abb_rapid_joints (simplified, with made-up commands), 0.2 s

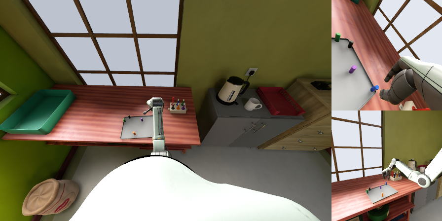R joints 13 21 92 9 -75 -24, 700 -100 888, 3 -12 -99, 99 17 1, 13, tips 19 33 148, 21 78 150, 8 52 90, -13 48 80. Torso joints 676. Camera 102 -23 1650, 59 -19 -79, -30 -95 0
MoveAbsJ [12.9,20.5,91.7,8.6,-75.3,-24.2], v10, fine, tool0;
g_MoveTo 13.2;
Set_thumb [19.4,32.8,148.3];
Set_index [20.6,78.2,150.0];
Set_middle [8.2,52.0,89.8];
Set_ring [-13.3,48.5,79.9];
Set_torso [676.2];

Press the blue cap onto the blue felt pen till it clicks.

MoveAbsJ [14.7,21.2,89.0,14.3,-75.4,-24.4], v150, fine, tool0;
g_MoveTo 12.5;
Set_thumb [19.4,33.8,148.6];
Set_index [20.6,79.2,150.0];
Set_middle [7.4,52.0,89.4];
Set_ring [-13.3,48.5,80.6];
